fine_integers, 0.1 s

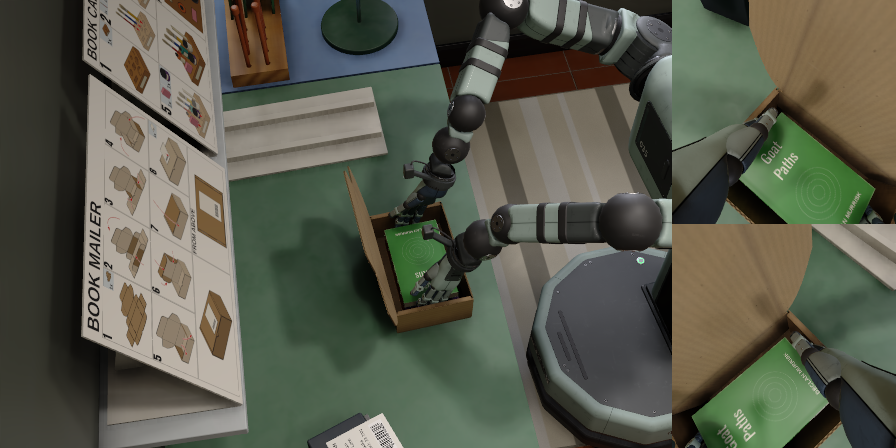R 573 -32 101, 26 77 -58, 27 -63 -72, 21, tips 47 87 63, 22 115 88, 4 127 88, -15 115 88. L 573 35 101, 23 -78 -59, -30 -63 72, 21, tips 47 -87 63, 22 -116 86, 4 -126 89, -14 -117 86. Base. Camera 833 936 1653, -6 -55 -83, -98 21 -7
57316,-3156,10052,-22182,-1704,-4495,2114,4693,8699,6287,2186,11477,8756,399,12668,8816,-1509,11541,8830,57310,3493,10104,22199,-2273,4278,2143,4651,-8685,6290,2198,-11562,8639,443,-12614,8880,-1397,-11726,8639,0,0,0

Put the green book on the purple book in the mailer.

57310,-2932,10171,-22067,-1733,-4488,2113,4669,8658,6322,2178,11278,8902,300,12987,8450,-1360,11700,8720,57231,3306,10144,22082,-2292,4228,2088,4643,-8691,6286,2195,-11208,8942,241,-12961,8482,-1449,-11942,8387,5,-16,0
